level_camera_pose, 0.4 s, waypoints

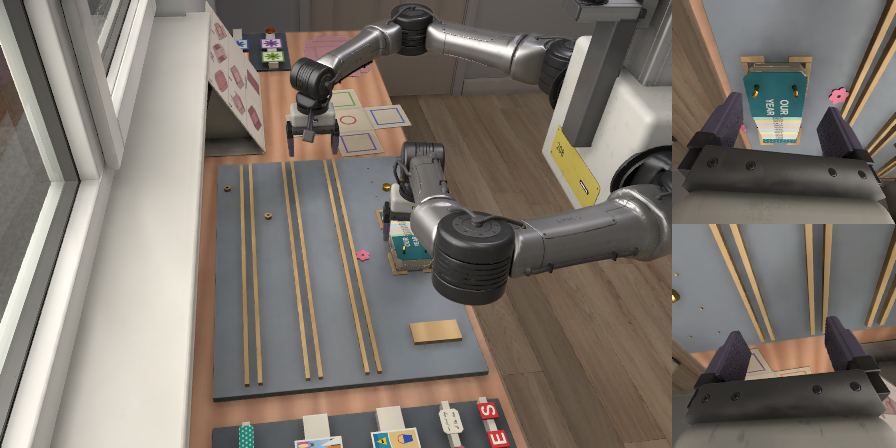R -30 779 1142, 0 100 0, -99 0 -13, 88. L 175 800 880, 0 100 0, -100 0 5, 88. Base. Camera 894, 2 66 75, 100 -3 0
R492695535500600500401500487088 L544700470500600500400500505088 B500500500

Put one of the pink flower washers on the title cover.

R492695536500600500401500487088 L531699472500600500433500574088
